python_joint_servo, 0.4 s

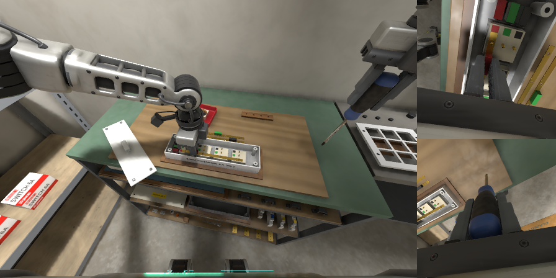R joints 113 70 -90 112 -74 107 -107, 370 -315 264, 0 0 -100, -47 -88 0, 29. L joints 96 21 -112 102 -88 70 159, 401 47 52, 0 0 -100, 98 -19 0, 8. Torso joints 461. Base. Head 0 50. Camera 117 0 449, 64 0 -77, 0 -100 0
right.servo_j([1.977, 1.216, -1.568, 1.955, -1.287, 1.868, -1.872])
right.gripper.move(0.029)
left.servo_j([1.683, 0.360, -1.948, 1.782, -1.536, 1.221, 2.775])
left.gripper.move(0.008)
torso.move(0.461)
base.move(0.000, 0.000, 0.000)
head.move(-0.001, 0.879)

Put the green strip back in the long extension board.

right.gripper.move(0.000)
left.servo_j([1.690, 0.363, -1.943, 1.785, -1.530, 1.227, 2.774])
left.gripper.move(0.019)
head.move(0.000, 0.878)
